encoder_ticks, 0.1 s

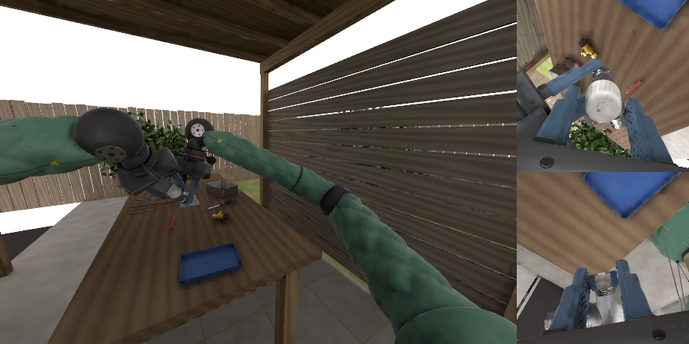R joints 94 30 -64 101 -71 101 110, 705 -2 266, -10 29 -95, -55 -81 -19, 27. L joints 111 42 -78 128 -105 80 -76, 649 25 315, 67 -30 -68, -5 89 -45, 45. Torso joints 499. Camera 150 -33 461, 91 -35 -22, -36 -93 0
3113,2384,1317,3194,1239,3201,3297,27,3310,2523,1160,3503,856,2957,1179,45,499

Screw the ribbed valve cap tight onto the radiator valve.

3113,2385,1318,3195,1238,3199,3297,0,3310,2523,1160,3503,855,2957,1182,62,499
